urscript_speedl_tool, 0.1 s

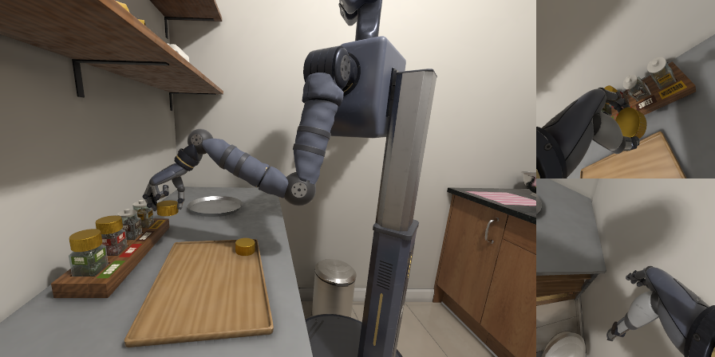R 236 174 1387, 0 100 0, -78 0 63, 96, tips 15 -12 123, 21 106 124, 4 106 125, -13 107 122, -28 104 102. L -301 245 690, -2 100 -3, 99 2 17, 52, tips 15 -10 124, 24 -78 125, 7 -77 125, -10 -41 58, -21 -41 53. Base. Camera 395, 1 22 98, 100 -2 0

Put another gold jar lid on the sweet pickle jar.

speedl(in_tool([0.000, 0.000, 0.000, 0.00, 0.00, 0.00]), a=5) # right
rq_move(0) # right
set_thumb([0.000, 0.000, 0.000]) # right
set_index([0.000, 0.000, 0.000]) # right
set_middle([0.000, 0.000, 0.000]) # right
set_ring([0.000, 0.000, 0.000]) # right
set_little([0.000, 0.000, 0.000]) # right
speedl(in_tool([0.084, -0.151, -0.061, 0.25, -0.11, -1.38]), a=5) # left
rq_move(155) # left
set_thumb([0.000, 0.000, 0.000]) # left
set_index([0.000, 0.000, 0.000]) # left
set_middle([0.000, 0.000, 0.000]) # left
set_ring([0.000, 0.000, 0.000]) # left
set_little([-0.003, -0.008, -0.018]) # left
set_base([0.000, 0.000, 0.00])
